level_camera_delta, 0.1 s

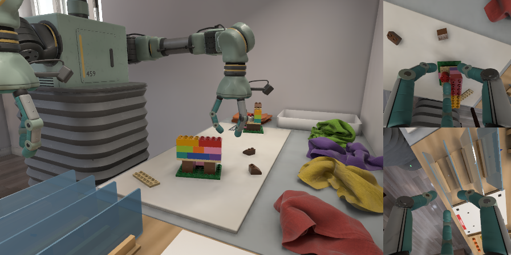R -292 127 385, 0 100 0, 13 0 -99, 47, tips 0 -32 147, 28 16 147, -27 16 146. L 116 173 679, -1 100 1, 32 1 -95, 47, tips 0 32 147, 27 -16 147, -27 -16 147. Base. Camera 317, 0 24 97, 100 0 0

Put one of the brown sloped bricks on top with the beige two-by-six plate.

R500500500500500500501t500500500i500500500m500500500 L525517500500452499499t500500500i500500500m500500500 B500500500
